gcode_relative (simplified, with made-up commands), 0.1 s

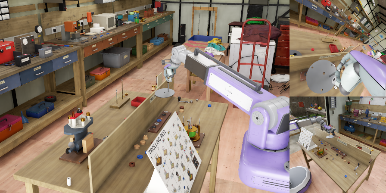R 615 -457 323, 0 0 -100, 62 -79 0, 0, tips 18 38 104, 20 54 103, 7 32 70, -8 29 64, -17 31 57. Base. Camera 131 1234 907, 33 -87 -36, -94 -35 0

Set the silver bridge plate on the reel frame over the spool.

G91 G1 X-6.6 Y-1.7 Z-5.4 A0.4 B-0.2 C3.0 S0.0
